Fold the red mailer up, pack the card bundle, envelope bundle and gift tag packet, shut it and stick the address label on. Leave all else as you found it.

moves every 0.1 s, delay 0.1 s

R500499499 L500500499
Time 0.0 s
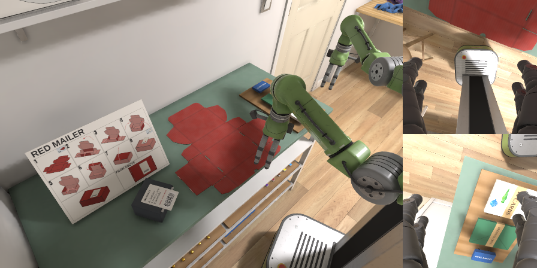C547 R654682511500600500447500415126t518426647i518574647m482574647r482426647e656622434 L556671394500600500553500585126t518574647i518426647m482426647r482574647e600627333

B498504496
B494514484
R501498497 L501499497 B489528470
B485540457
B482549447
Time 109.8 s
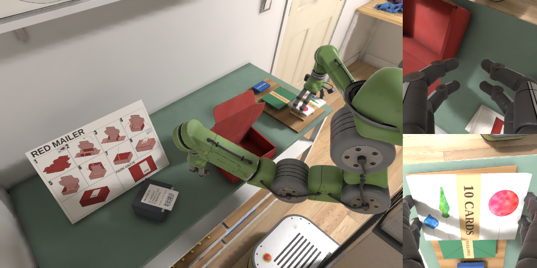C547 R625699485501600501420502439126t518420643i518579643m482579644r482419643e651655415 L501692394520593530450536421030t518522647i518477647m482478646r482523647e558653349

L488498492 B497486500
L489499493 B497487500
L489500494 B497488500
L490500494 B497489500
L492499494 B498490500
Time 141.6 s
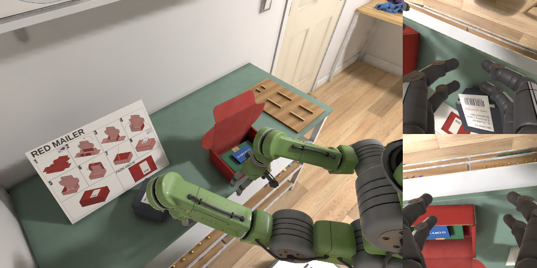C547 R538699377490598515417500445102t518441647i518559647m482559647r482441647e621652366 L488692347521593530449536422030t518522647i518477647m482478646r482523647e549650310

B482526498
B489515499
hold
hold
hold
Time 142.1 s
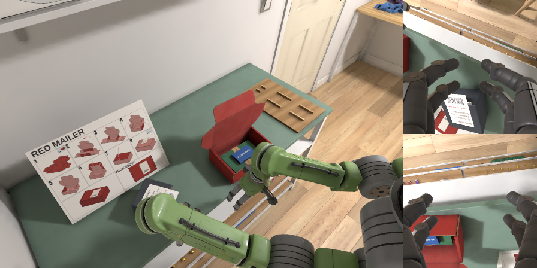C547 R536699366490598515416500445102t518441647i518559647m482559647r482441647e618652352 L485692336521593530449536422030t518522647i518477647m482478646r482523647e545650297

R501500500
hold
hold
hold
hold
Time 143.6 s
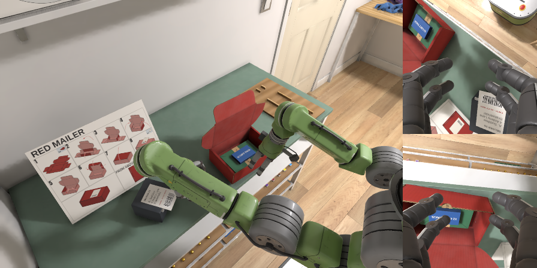C547 R553689394482598506436493423065t518457647i518538647m482535647r482463647e630653359 L493675366539587530479540411048t518532647i518468647m482468647r482532647e536632309

R526487541499489501500t500511500i500495500m500496500r500505500 L510476541499491489500e486488522
R525486541499489501500t500502499i500495499m500495499r500505499 L510477541497490489500e486490523
R525486541499488501500t500505499i500488498m500489498r500512498 L509478541497489488500e485493524
R523486541499486502500t500504500i500499500m500499500r500501500 L508481539496488487500e485494523
R519486541500484504500t500506499i500496499m500497499r500504499 L506484535495487487500e486493522
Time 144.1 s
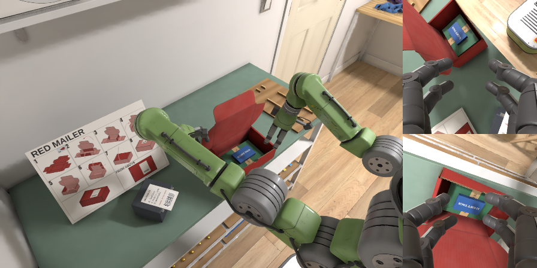C547 R566682417479598499456489411044t518467646i518526646m482525645r482474646e632650367 L498663389551579533504536407048t518532647i518468647m482468647r482532647e528625321

R515486538501483505500t500502500i500504501m500505501r500495501e497496515 L505488532494487487500e486494521
R511487534502483505500e499495512 L505490530494488487500e487495519
R507487531502482506500 L504491528494488487500
R504488529502482506500 L503492527494487487500
R502489526503482506500 L504492528493487487500
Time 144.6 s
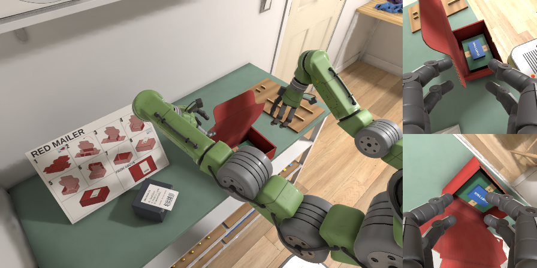C547 R572675436470595492489488401043t518470646i518529647m482529646r482470647e631645380 L501657407563569536533518407048t518532647i518468647m482468647r482532647e521620333

R501489524504483507500 L504493528493488487500
R501489524504483508500 L504494528494488488500
R501489524503483508500 L507495527494488488500
R501489524503483507500 L512502523496491492500
R501489524504482507500 L515509518498495496500
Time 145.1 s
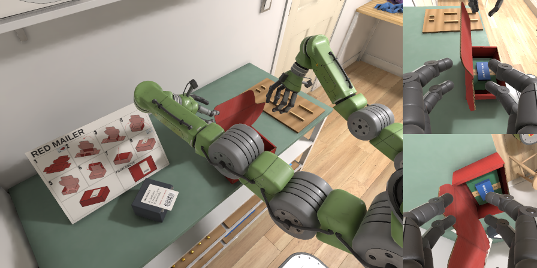C547 R572670450462591486524495403044t518470646i518529647m482529646r482470647e629641393 L504653423570559541553495416048t518532647i518468647m482468647r482532647e516612342

R501490524504482507500 L517513513500497498500
R500490524503483507500 L517512509
R500490521503485507500 L516512507
R500491517503488506500 L513510506
R501495509502493503500 L508506502
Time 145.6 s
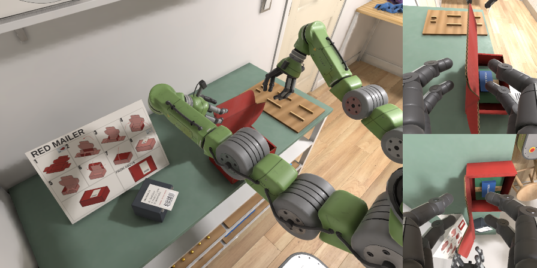C547 R572664463456587477553504416044t518470646i518529647m482530646r482470647e628633408 L513660430570557543556493418048t518532647i518468647m482468647r482532647e521618345

hold
hold
hold
hold
hold
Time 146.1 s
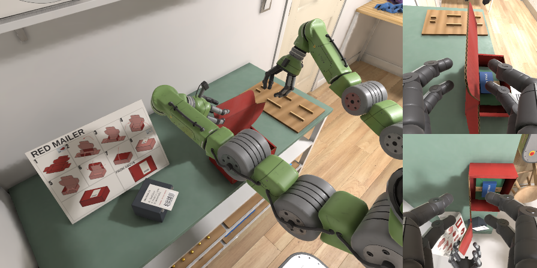C547 R572664465456587476557506418044t518470646i518529647m482530646r482470647e627631411 L514661430570557543556493418048t518532647i518468647m482468647r482532647e522619346

R499500498 L502499498
hold
L502499497
hold
hold
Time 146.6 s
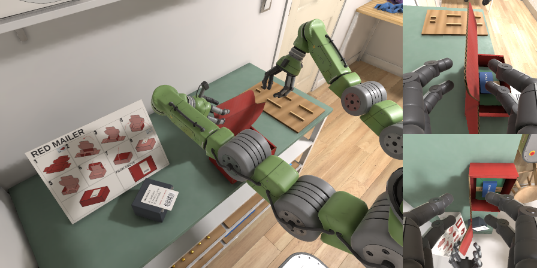C547 R572664465456587476557506418044t518470646i518529647m482530646r482470647e627632410 L514661430570557543556493418048t518532647i518468647m482468647r482532647e522620345

R500499498 Lt500498500i500502500m500502500r500498500
Lt500494500i500505500m500505500r500494500
hold
Lt500494500i500505500m500505500r500494500
Lt500494500i500505500m500505500r500494500
Lt500494500i500505500m500505500r500494500
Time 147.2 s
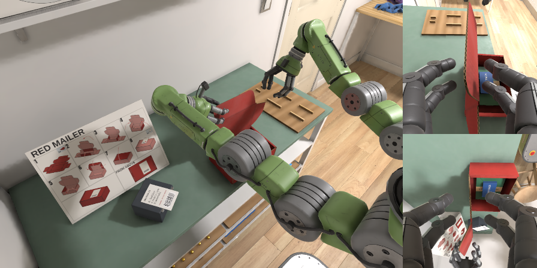C547 R572664465456587476557506418044t518470646i518529647m482530646r482470647e627632410 L514661430570557543556493418037t518526647i518473647m482473647r482526647e522620345

Lt500494500i500505500m500505500r500494500
Lt500494500i500505500m500505500r500494500
Lt500494500i500505500m500505500r500494500
Lt500494500i500505500m500505500r500494500
Lt500494500i500505500m500505500r500494500
